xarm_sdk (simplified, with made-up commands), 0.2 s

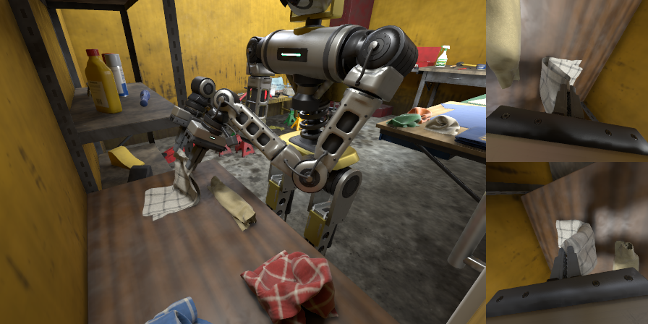R 409 -174 970, 53 5 -85, -85 -2 -53, 3. L 405 -67 955, 53 -14 -83, 85 7 53, 3. Base. Camera 580 517 1269, -46 -76 -46, -85 52 -2
right.set_servo_cartesian([408.5, -173.9, 969.8, -148.0, 1.8, -87.7])
right.set_gripper_position(27)
left.set_servo_cartesian([405.5, -66.9, 955.0, 147.6, 8.9, 89.0])
left.set_gripper_position(25)
base.move(0.0, 0.0, 0.0)

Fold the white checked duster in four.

right.set_servo_cartesian([427.1, -175.7, 960.1, -151.0, 1.4, -88.3])
right.set_gripper_position(0)
left.set_servo_cartesian([423.0, -65.0, 946.3, 150.6, 8.4, 89.5])
left.set_gripper_position(0)
base.move(-0.2, 0.0, 0.0)
